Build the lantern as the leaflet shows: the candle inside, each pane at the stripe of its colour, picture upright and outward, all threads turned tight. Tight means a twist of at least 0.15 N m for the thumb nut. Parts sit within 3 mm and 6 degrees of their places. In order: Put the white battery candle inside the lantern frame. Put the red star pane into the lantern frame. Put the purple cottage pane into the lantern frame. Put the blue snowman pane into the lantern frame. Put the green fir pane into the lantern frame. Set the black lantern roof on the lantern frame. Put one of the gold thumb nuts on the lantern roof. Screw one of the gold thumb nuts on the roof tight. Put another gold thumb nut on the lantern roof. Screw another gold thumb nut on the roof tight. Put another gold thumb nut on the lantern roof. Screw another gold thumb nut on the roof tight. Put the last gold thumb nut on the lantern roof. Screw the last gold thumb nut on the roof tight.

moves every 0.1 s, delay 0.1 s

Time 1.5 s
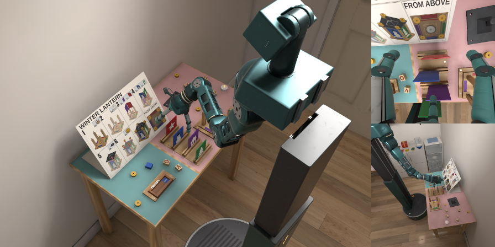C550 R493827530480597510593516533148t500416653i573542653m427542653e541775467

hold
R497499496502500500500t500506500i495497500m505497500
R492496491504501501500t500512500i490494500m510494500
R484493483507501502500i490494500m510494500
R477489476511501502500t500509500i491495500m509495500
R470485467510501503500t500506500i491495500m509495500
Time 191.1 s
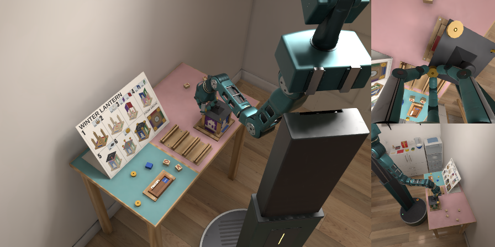C550 R527828546499600501573502431019t500481652i515509652m485509652e575771477

R501499500500498500500t500501500i499500500m501500500
R500498500500492500500t500499500i501500500m499500500
R500498500500482500500t500499500i501501500m499501500
R501498500500469499500t500498499i502501499m499501499
R501498500499457499500t500498499i502501499m498501499
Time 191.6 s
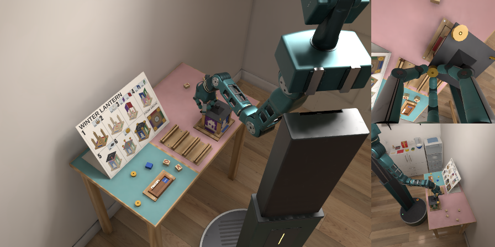C550 R527828546499600501584501445024t500479652i517510652m483510653e575771478

R500499500499449499500t500498499
R499500501500446500500
R499501501500446500500t500500501i502501501m498501501
R499501501499446500500t500500501i502501501m498501501
R499501501499446500500i502501501
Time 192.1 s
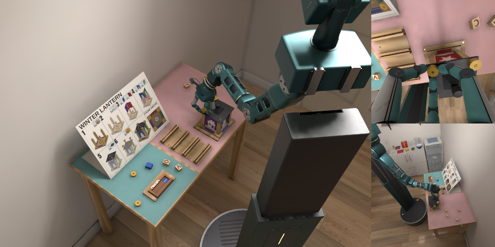C550 R527828546500600501597500523028t500476652i519511651m481511652e572766490

R499501501499445500500t500499500
R500501500499455500500m499501500
R500500500499475500500
hold
hold
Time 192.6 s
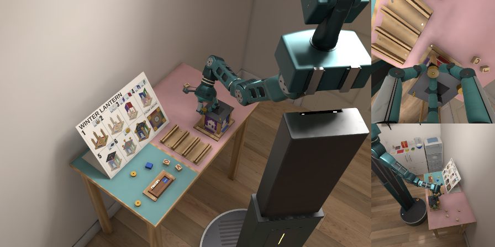C550 R527829546500600500552501586031t500476652i520512652m479512652e564755503

hold
R500500500
hold
R499501501
hold
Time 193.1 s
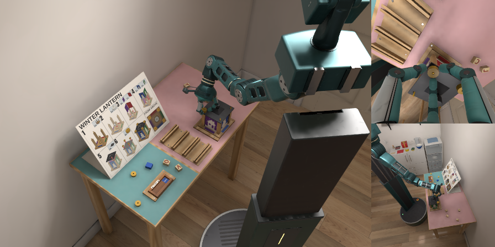C550 R527828546500600500552500585031t500476652i520512652m479512652e564755504

hold
hold
R500500500501501500500t500504500i496498500m504498500
R500500500501502500500
R500500500500503500500t500504500m504498500
R500500500500505500500t500504500i496498500m504497500
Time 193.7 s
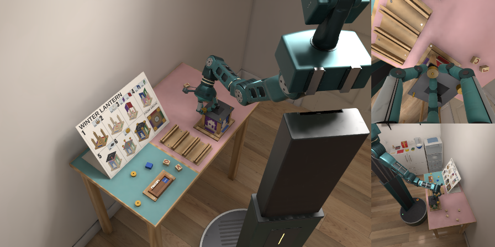C550 R527829546500600500553500585026t500478652i518511652m481511653e564755503

R500500500500510500500t500504500i496498500m501500500
R500500500500516500500t500499500i496498500
R500500500500525500500t500506497i492496496m509495496
R501500500500534500500t500512494i485491491m518490491
R501500499500537500500t500518491i480488486m523486486
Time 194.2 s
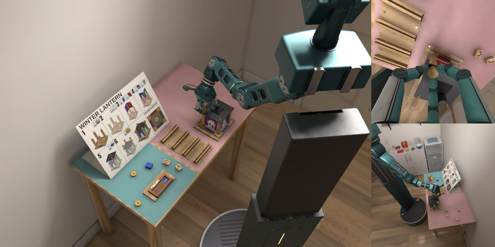C550 R526828547500600500571500570022t500480652i515509653m482510653e567759500

R500500499500536500500t500515493i482490489m520488488
R500500499500536501500t500517492i481489488m521487487
R500500499501536501500i480488487m522487486
R500500499501538500500
R499500499500538500500t500517491
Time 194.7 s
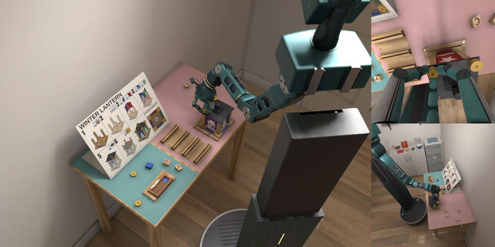C550 R527829547500600500599500513019t500482652i514508652m484509652e572766489

R499500499500536500500i482490488
R499500500501532500500
R498500500501528500500
R498499500501524500500t500519490i483490489m522486486
R499499500500520500500t500517491i480488488m521486486
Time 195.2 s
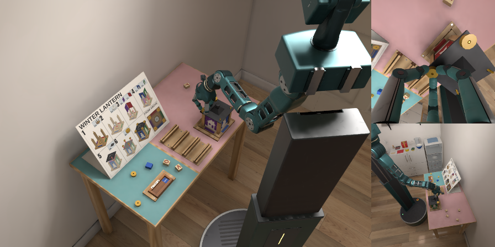C550 R527829547500600500590500456019t500482652i514508651m484509652e574770481

R499499500500517500500m521486486
R499499500501513500500m521486486
R499499499501509499500m521486486
R499499499500505499500i479488487m521486487
R499499499500503500500m521486487
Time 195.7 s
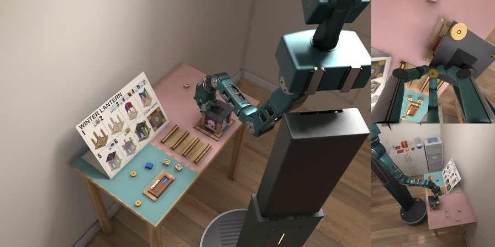C550 R527829547500600500576501435019t500482652i515509652m485509652e574770478

Rm520486487
Rm520486487
R500499500500500500500t500513494i484490491m516489491
R500499500500498500500t500504498i494497497m506496497
R499499500500495499500t500499500i501500500m499500500
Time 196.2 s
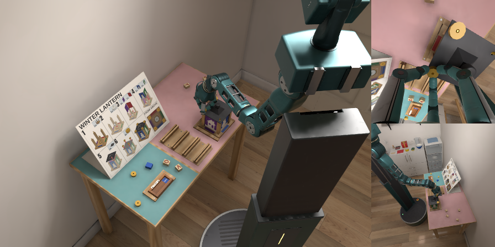C550 R527829547499600500574501433019t500482652i515509652m485509652e574771478

R499498499500487499500t500499500
R500498499500477500500t500498500i501501500m498501500
R501499500500468500500t500498500i501501500m498501500
R501500501500464500500t500497500i502501500
R500501501500462500500m498501500
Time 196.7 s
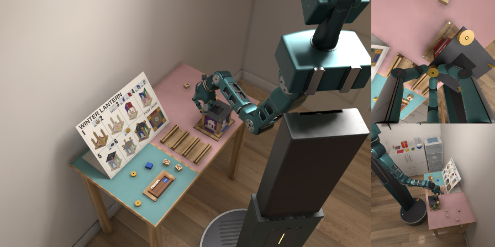C550 R527828546500600501591500459025t500479652i518510652m483510652e574770481

R500501501499465500500t500500499
R500501500499477500500t500499500i502501500m498501500
R500500500m498501500
hold
R500500500500500500500
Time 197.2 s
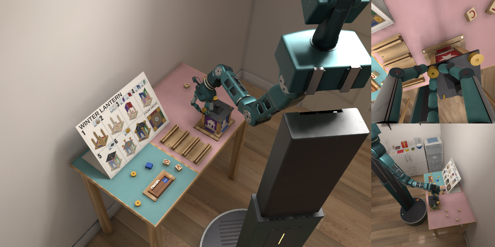C550 R527829547500600500600500505030t500477652i520512652m480511652e573767488

R500500500
hold
Rt500502501i497499500m502499500
R500500500500501500500t500504501i496497500m504498500
R501500500500502500500
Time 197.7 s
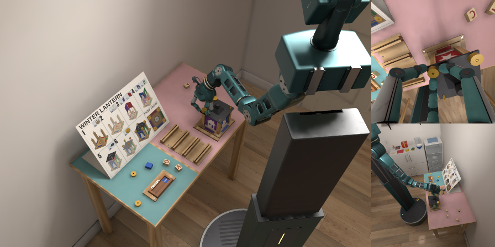C550 R527828547500600500600500505029t500477652i520511653m480512652e572767488

R501500500500503500500t500506500i495497500m504498500
R501500500500505500500t500506500i495497500m504498500
R500500500500510500500t500501499i498499500m504497500
R500500500500516500500t500508496i491495495m508495496
R500500499500526500500t500514492i483490489m516491490
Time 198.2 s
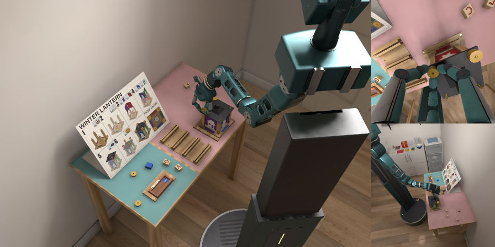C550 R527828547500600500600500494022t500480653i516509654m483510653e573767486

R500500499500533500500t500518491i480488487m520489487
R500500500500531500500t500519491i478488486m521488487
R499499499500525500500t500519490i477487485m522487486
R499499499501521500500
R499499499501519500500t500518491i478487486
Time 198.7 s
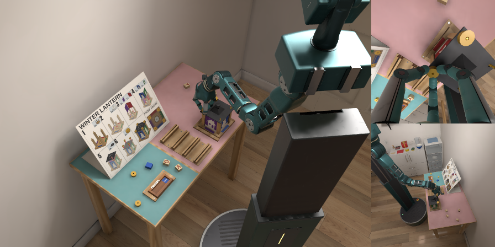C550 R527829547500600500586500449019t500482652i515509652m485509652e574770480

R500499500500515500500
R500499500500511500500
hold
hold
hold
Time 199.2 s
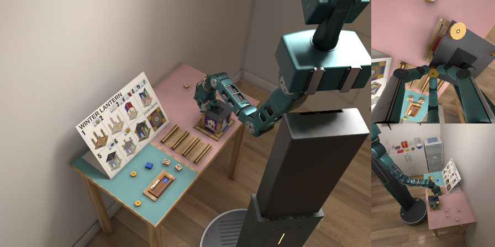C550 R527829547500600500575500434019t500482652i515509652m485509652e574770478

Rt500509496i488493494m511494494
Rt500499500i499500500m501500500
Ri501500500m499500500
R500500499t500498500i501501500m499501500
R500500499500501500500i501501499m499501499
Rt500498499i502501499m498501499
Rt500492500i507504499m493504500
Ri508505500
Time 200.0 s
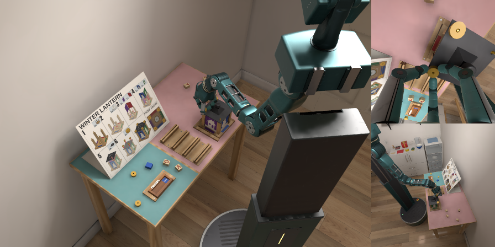C550 R527828546500600500574500433026t500479652i519511652m482510652e574770478

Ri506503501
Ri502501500
hold
Ri501501500
R501496500
R501488500
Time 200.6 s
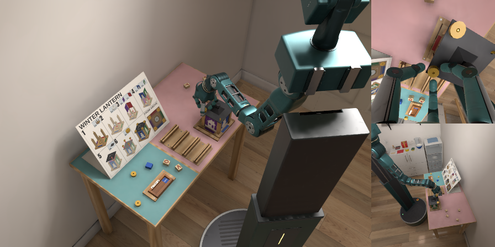C550 R527828546500600500574500433039t500472653i524514652m476514652e574770478

R499478499i502501501
R496469497501499501500i500500501
R487470488504495504500
R474479475508490508500i499500500
R463489465511487511500
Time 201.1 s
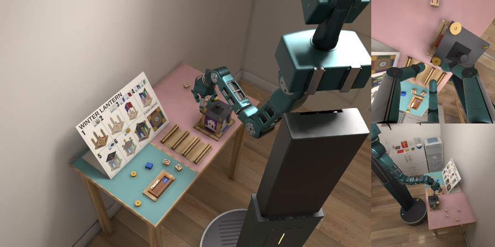C550 R523816543496600504577506436040t500472653i525514653m476514652e574771477

R457494461512485511500
R456496460511485510500
R456496461509485509500
R456495462506485507500
R456495462504485505500
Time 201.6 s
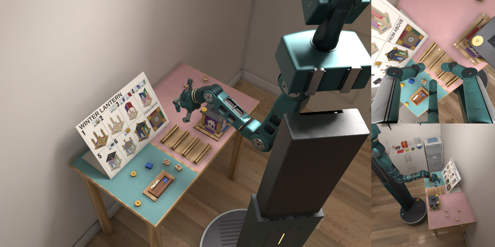C550 R503813526478596519587528459040t500472653i525514653m476514652e578774464

R456495462502485504500
R456495461500486502500
R456494462499487500500
R455493462499487497500
R455493462498487495500
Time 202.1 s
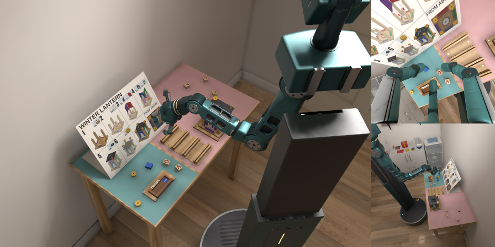C550 R478810505470594515593533485040t500472653i525514653m476514652e572773464

R455493463497488492500
R455493463496489488500
R454493463496489485500
R458494466496490485500
R464497471496492486500
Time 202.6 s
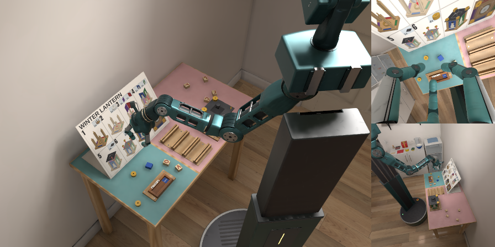C550 R455807485487599505599513503040t500472653i525514653m476514652e547763466

R474501479496494489500
R486506488497497494500
R496509495499499498500
hold
hold
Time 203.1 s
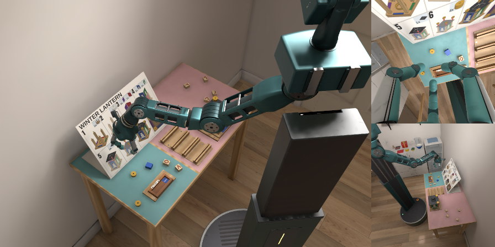C550 R446809477501600500599499510040t500472653i525514653m476514652e528749466

hold
hold
R499502500
R500506500e500505500
R500512500e500513500
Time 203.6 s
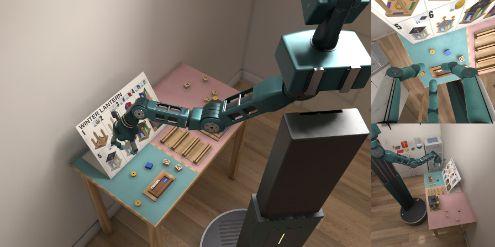C550 R446810477500600500599500510040t500472653i525514653m476514652e528749466

R501519500e500520500
R500524500e500521500
R500526500e500521500
R500524500e500521500
R500521500e500521500
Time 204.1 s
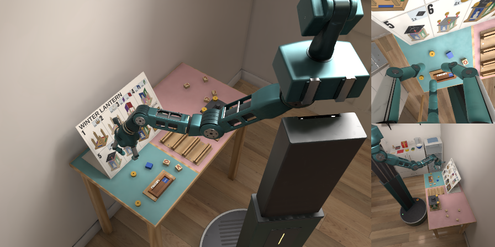C550 R446821477500600500599500510040t500472653i525514653m476514652e528758466

R500520500e500521500
R500521500e500521500
R500521500e500521500
R500521500e500521500
R500521500e500521500
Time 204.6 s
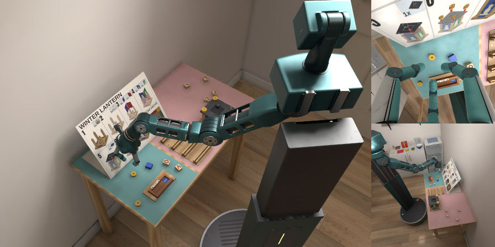C550 R446832477500600500599500510040t500472653i525514653m476514652e528769466

R500521500e500521500
R500520500e500521500
R500519500e500521500
R500520500e500521500
R501521500e500521500
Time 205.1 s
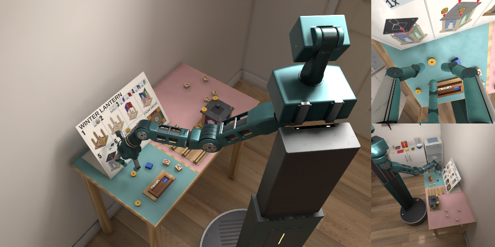C550 R446842477500600500599500510040t500472653i525514653m476514652e528780466

R501519500e500521500
R500513500e500521500
R500507500e500513500
Re500505500
hold
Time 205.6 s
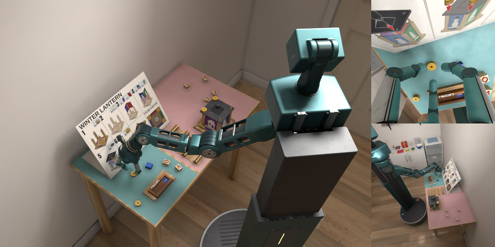C550 R446849477500600500600500510040t500472653i525514653m476514652e528790466

hold
hold
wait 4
R500506499
R500512497
R501517496
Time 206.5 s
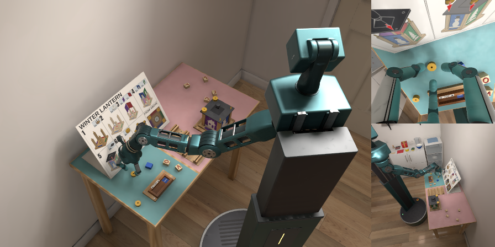C550 R446851477500600500600500510040t500472653i525514653m476514652e528789466

R501519496500499500500
R501518498
R500513500
R500507500
R500503500
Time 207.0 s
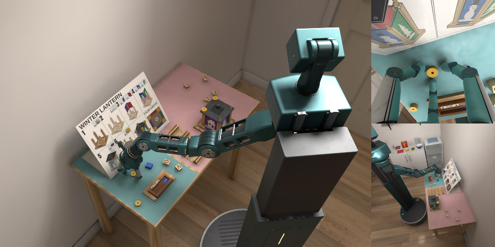C550 R446859476500600500599500511040t500472653i525514653m476514652e527789466

hold
hold
Rt500503500i497498500m502499500
Rt500505500i495497500m504498500
Rt500505500
Rt500505500i495497500m504498500
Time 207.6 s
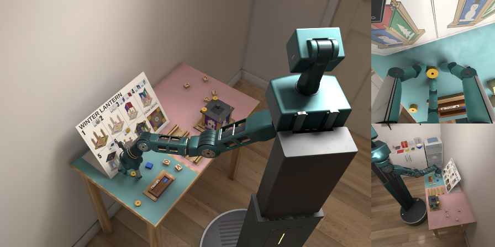C550 R446859476500600500599500511034t500475653i522513653m478513652e527789466

Rt500505500i495497500m504498500
Rt500505500i495497500m504498500
Rt500505500i495497500m504498500
Rt500505500i495497500m504498500
Rt500503498i495497497m504498498
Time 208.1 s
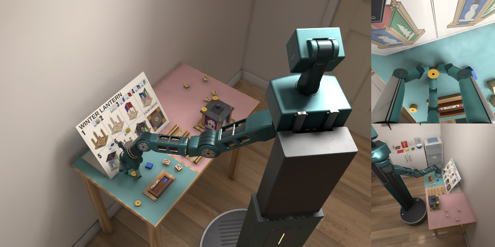C550 R446859476500600500599500511023t500481653i517510653m482510653e527789466

Rt500508496i489494494m510494495
Rt500512493i483490489m516491490
Rt500513494i484491491m516491491
R500499500
R500493500
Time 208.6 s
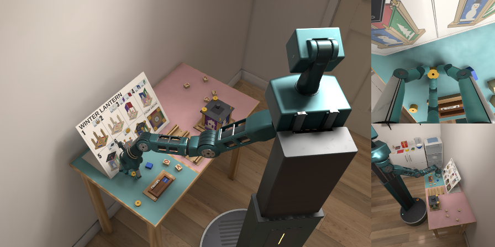C550 R446859476500600500599500511020t500482652i515509652m483510652e527789466

R500487500
R500479500
R500476500
R500478501
R500484500
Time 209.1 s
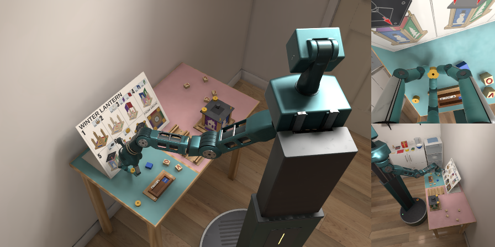C550 R446851476500600500599500511020t500482652i515509652m483510652e529790466

R500491500
hold
hold
hold
R500498500
R500494500e500494500
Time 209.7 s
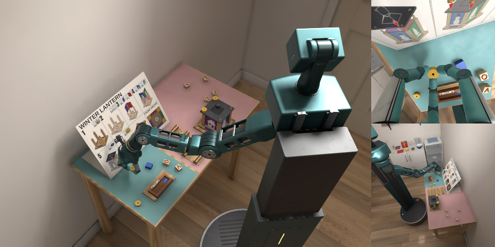C550 R446847476500600500599500511020t500482652i515509652m483510652e529790466

R500488500e500487500
R501481500e500481500
R501476500e500479500
R501472500e500478501
R500474500e500477501
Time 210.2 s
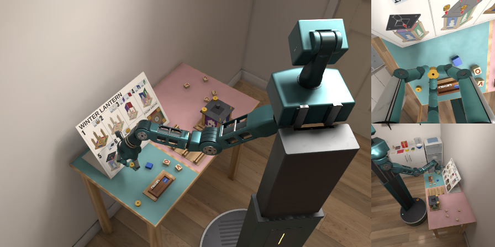C550 R446838476500600500599500511020t500482652i515509652m483510652e529783466

R500476500e500477500
R500478500e500477500
R500478500e500477500
R500478500e500477500
R500478500e500477500
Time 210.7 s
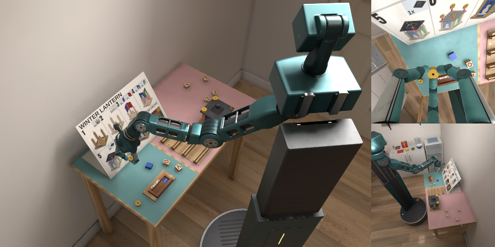C550 R446826476500600500599500511020t500482652i515509652m483510652e529771466

R500477500e500477500
R500476500e500477500
R500477500e500478500
R500478500e500478500
R501479500e500478500
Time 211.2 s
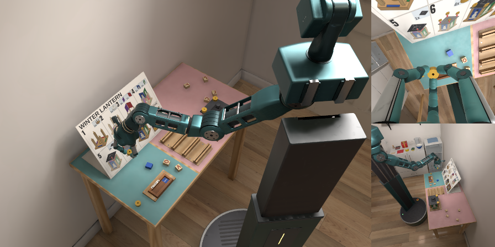C550 R446814476500600500599500511020t500482652i515509652m483510652e528760466

R500481500e500477500
R500486500e500479500
R500492500e500487500
hold
hold
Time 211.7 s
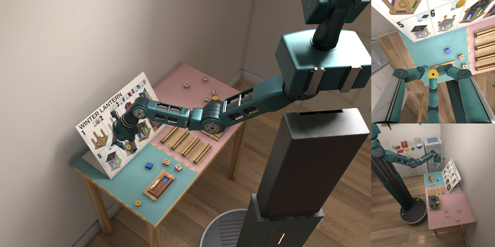C550 R446807476500600500599500511020t500482652i515509652m483510652e528749466

hold
hold
B498500500
B490500500
B477500500
B469500501
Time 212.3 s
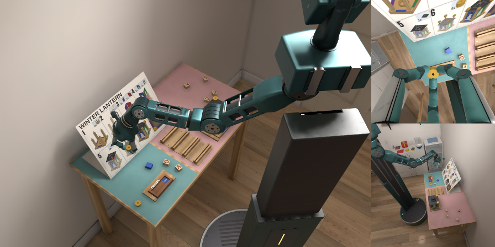C550 R446807476500600500599500511020t500482652i515509652m483510652e529750464

B474500501
hold
hold
hold
hold
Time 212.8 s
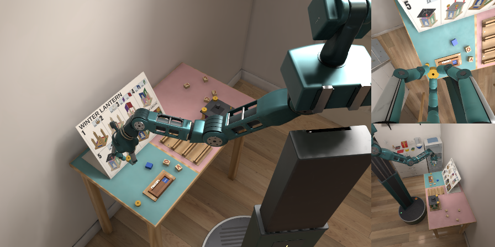C550 R447807462500600501599500511020t500482652i515509652m483510652e530750454

R500500502499500500500
hold
R501498494
hold
hold
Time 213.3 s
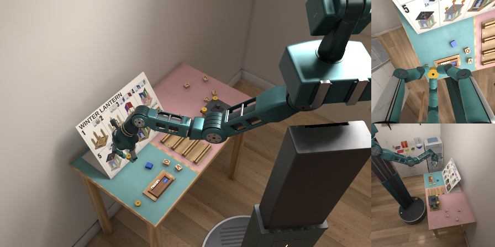C550 R447807465500600500599500511020t500482652i515509652m483510652e530750455

hold
R503500504500496501500
R508500504501491502500
R514500507502484504500
R518501512503479505500
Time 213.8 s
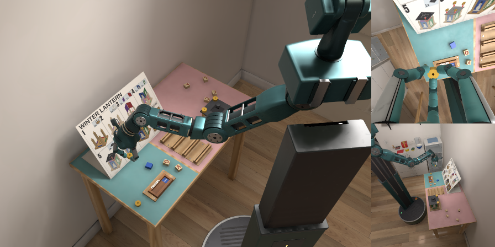C550 R448807466499600500599501517020t500482652i515509652m483510652e531751456

R523502518504472506500
R528502523505466506500
R533502526508459507500
R537502528511454507500t500512494i485492492m514490492
R540503529513451506500m514490492
